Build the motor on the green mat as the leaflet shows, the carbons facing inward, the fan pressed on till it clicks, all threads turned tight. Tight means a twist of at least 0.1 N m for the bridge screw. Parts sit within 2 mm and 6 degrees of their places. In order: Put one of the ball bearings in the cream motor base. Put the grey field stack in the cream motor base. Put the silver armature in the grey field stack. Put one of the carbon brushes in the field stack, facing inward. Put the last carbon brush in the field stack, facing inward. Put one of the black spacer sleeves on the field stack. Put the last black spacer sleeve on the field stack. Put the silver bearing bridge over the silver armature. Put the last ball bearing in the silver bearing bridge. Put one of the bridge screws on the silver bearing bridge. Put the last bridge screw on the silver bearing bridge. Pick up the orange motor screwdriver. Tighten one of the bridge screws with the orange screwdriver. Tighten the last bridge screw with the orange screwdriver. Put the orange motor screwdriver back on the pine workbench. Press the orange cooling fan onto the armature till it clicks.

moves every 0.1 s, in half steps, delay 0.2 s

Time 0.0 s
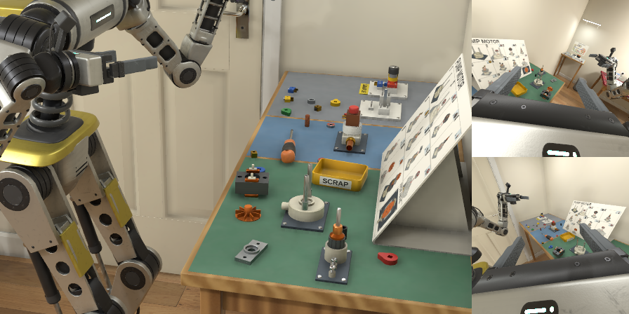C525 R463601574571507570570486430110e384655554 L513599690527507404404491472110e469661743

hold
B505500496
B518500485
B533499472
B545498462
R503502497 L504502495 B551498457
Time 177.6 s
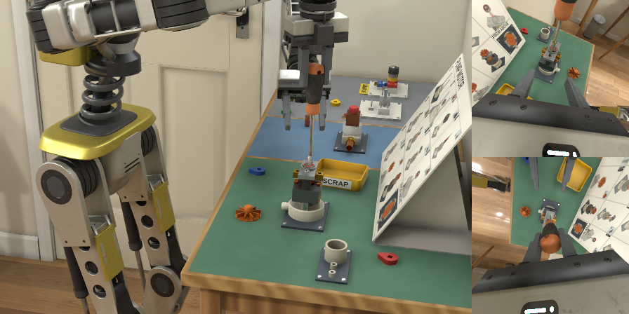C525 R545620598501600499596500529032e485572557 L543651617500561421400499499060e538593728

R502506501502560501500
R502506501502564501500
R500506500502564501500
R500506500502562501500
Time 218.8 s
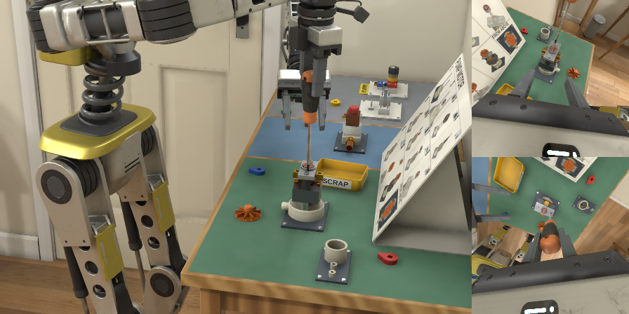C525 R542620584499600500533500406032e481575550 L543651617501561421400499499060e538593728

R501512498499524502500
R501512498499524502500
R501512498499522502500
R500512497499524502500
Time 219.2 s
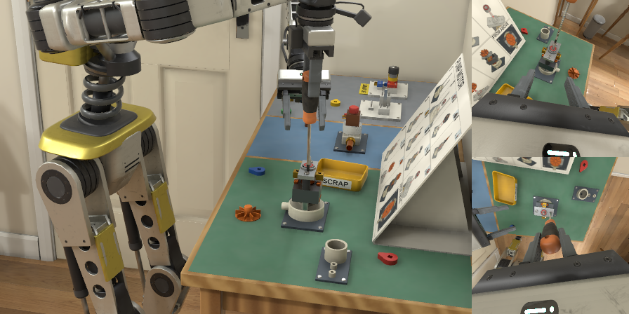C525 R542620584499600500508500400032e480575550 L543651617500561421400499499060e538593728

R500512497499540502500
R500512497499552502500
R500512497499544502500
R500512497499532502500
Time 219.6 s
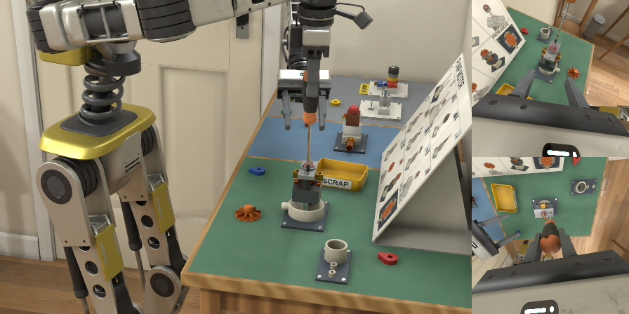C525 R542620584499600500481500402032e480574550 L543651617500561421400499499060e538593728

R500510497500524500500
R501508498500522500500
R501508498500522500500
R500508500498524499500
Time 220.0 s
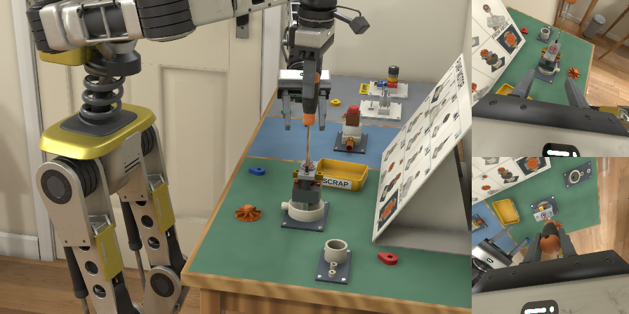C525 R542620584498600501462500407032e480574549 L543651617500561421400499499060e538593728

R500506500498538499500e494490498
R501506498500554500500
R501506498500562500500
R500506497500564500500
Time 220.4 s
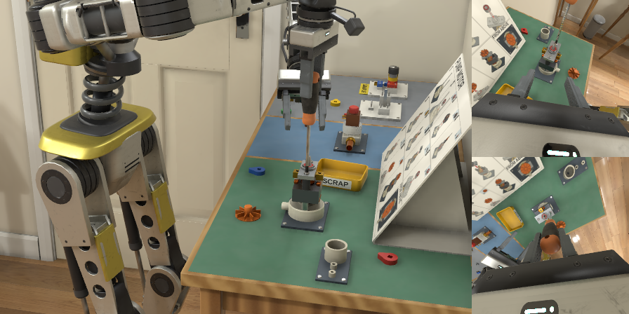C525 R542620584499600501443500418032e480573549 L543651617500561421400499499060e538593728

R500508497500564500500
R498508499499564502500
R500508500499564502500
R498508499499562502500
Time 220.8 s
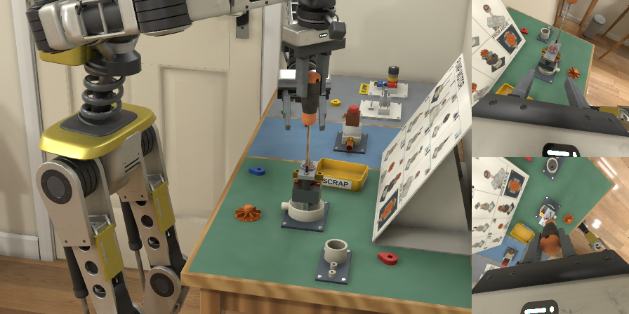C525 R542620584500600502412501453032e479572549 L543651617501561421400499499060e538593728

R498506499499562502500
R498506499499564502500
R498506499500564503500
R498506499500558503500
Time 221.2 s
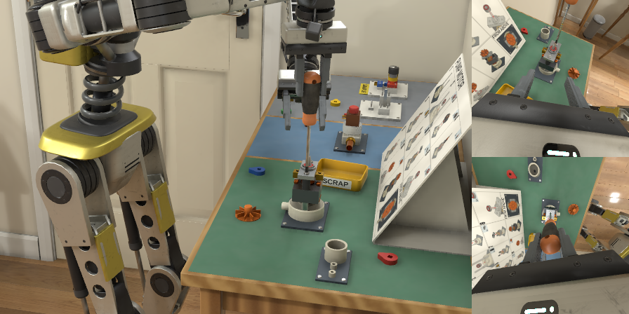C525 R542620584501600502400501498032e478570549 L543651617500561421400499499060e538593728

R497506500500538503500
hold
hold
hold
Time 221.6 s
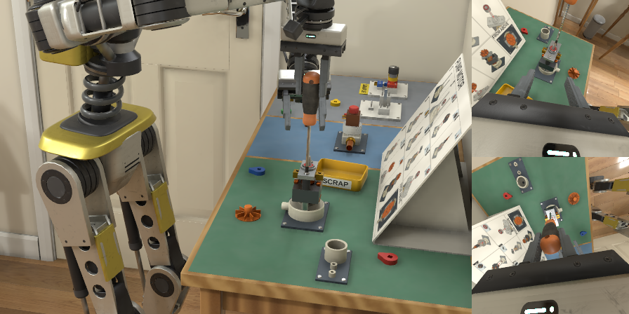C525 R542620584501600501405501532032e478570549 L543651617500561421400499499060e538593728

R498502499500498503500
R498498499500494503500
R497494500500492503500
R497492500499486502500
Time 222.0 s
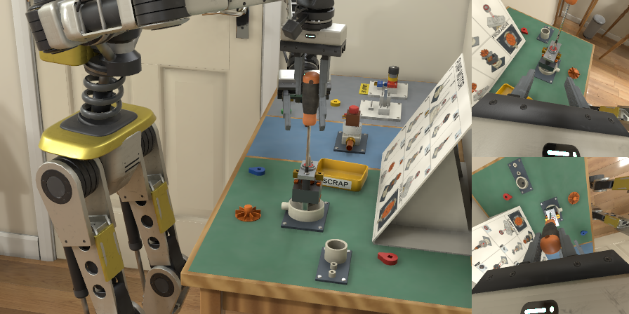C525 R542620584501600502404500529032e478570549 L543651617500561421400499499060e538593728

R497492500499450502500
R502496501500410500500
R503500500500394500500
R503502500500392500500
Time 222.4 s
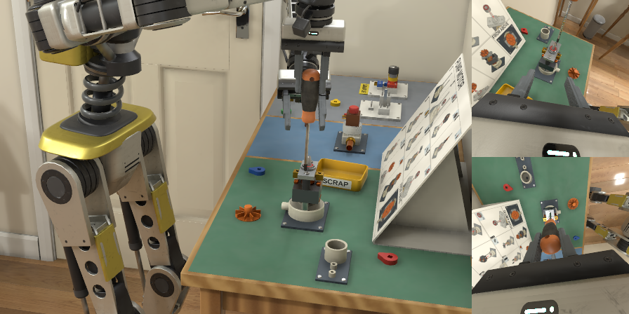C525 R542619584499600501402499481032e479570549 L543651617500561421400499499060e538593728

R502500501501392498500
R502500501501392498500
R500500500500392500500
R500500503500390500500
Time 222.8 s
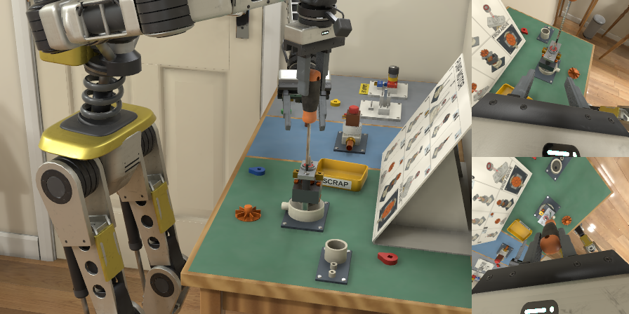C525 R542619584499600501439500421032e480573549 L543651617500561421400499499060e538593728

R500500503498390499500
R500500500498392499500
R500500500500392500500e500500500
R499498502500390500500
